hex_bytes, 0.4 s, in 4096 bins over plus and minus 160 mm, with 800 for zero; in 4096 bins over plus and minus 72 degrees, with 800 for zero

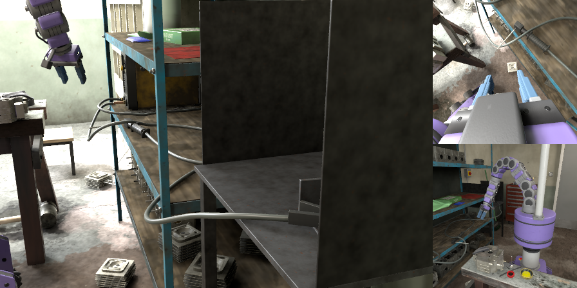R -474 242 1590, 7 85 53, 99 1 -15, 53. Base. Camera 470, 0 28 96, 100 1 0

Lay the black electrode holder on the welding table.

6CCA9D9C48918E179345D8007FB800
